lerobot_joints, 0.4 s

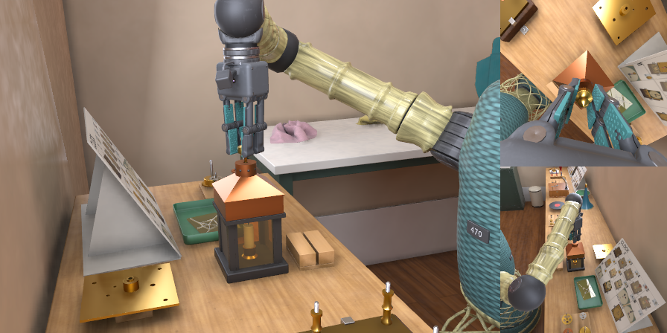R joints 122 40 86 106 -62 -99 -146, 637 -103 247, 1 1 -100, 56 -83 0, 24. Torso joints 415. Camera 846 747 462, -24 -93 -28, -97 26 -4
{"j1.pos": 121.9, "j2.pos": 40.0, "j3.pos": 86.4, "j4.pos": 106.4, "j5.pos": -61.8, "j6.pos": -98.8, "j7.pos": -146.4, "grip.pos": 22, "t1.pos": 415.4}

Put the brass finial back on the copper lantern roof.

{"j1.pos": 120.2, "j2.pos": 40.4, "j3.pos": 87.1, "j4.pos": 107.2, "j5.pos": -63.0, "j6.pos": -98.5, "j7.pos": -152.3, "grip.pos": 0, "t1.pos": 415.8}
